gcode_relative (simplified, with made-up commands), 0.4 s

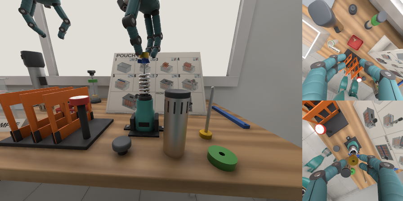R 461 -48 222, 0 0 -100, 74 -67 0, 30, tips 0 -24 145, 12 23 147, -12 23 146. L 641 257 303, 0 -1 -100, 38 -93 1, 32, tips 0 25 146, 12 -24 147, -12 -24 146. Base. Camera 188 -16 166, 95 -17 -26, -17 -98 0

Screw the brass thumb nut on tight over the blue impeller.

T1 G91 G1 X0.1 Y-2.0 Z0.4 A0.0 B0.4 C47.9 S30.4
T2 G91 G1 X0.0 Y0.0 Z0.0 A0.0 B0.0 C0.0 S32.6
